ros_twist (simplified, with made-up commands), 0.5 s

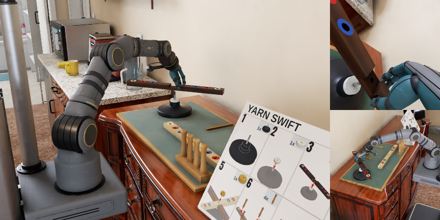R 574 363 132, 26 -14 -96, 67 73 7, 28, tips 13 18 105, 20 58 105, 4 59 105. Base. Camera -109 -1013 565, 38 86 -33, 91 -41 -2

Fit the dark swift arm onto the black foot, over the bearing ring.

twist: {linear: {x: 0.006, y: 0.002, z: -0.012}, angular: {x: 0.01, y: -0.07, z: 0.00}}
gripper: {position: 0.013}
thumb: {thumb_x: 0.000, thumb_y: 0.000, thumb_z: 0.000}
index: {index_x: 0.000, index_y: 0.000, index_z: 0.000}
middle: {middle_x: 0.000, middle_y: 0.000, middle_z: 0.000}
cmd_vel: {linear: {x: 0.000, y: 0.000}, angular: {z: 0.000}}
